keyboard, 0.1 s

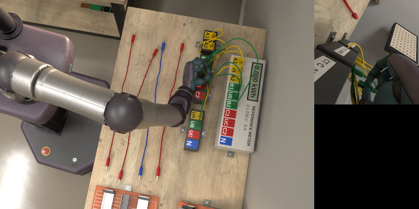R 168 1330 406, 89 19 42, -43 2 90, 0, tips 18 38 106, 19 57 108, 7 45 62, -10 43 56, -22 42 51. Base. Camera 1435, -1 98 20, 100 2 0

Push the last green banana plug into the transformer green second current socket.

> f1
